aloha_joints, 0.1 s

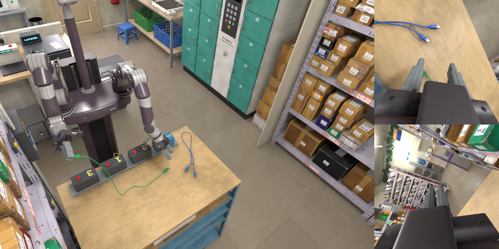R joints 14 1 32 125 -14 -62 60, 527 -258 457, 99 -3 -12, -12 -57 -81, 7. L joints -2 46 18 99 59 -22 -5, 555 242 171, 48 31 -82, 76 -61 21, 50. Torso joints 879. Base. Camera 1362 -261 1358, -57 43 -70, 56 83 5
[-0.038, 0.795, 0.311, 1.727, 1.033, -0.387, -0.087, 0.53, 0.249, 0.019, 0.560, 2.186, -0.246, -1.083, 1.047, 0.07, 0.879, 0.000, 0.000, 0.000]

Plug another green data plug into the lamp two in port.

[-0.129, 0.910, 0.205, 1.706, 1.391, -0.463, -0.226, 0.53, 0.248, 0.023, 0.560, 2.181, -0.247, -1.082, 1.048, 0.00, 0.879, 0.000, 0.000, 0.000]
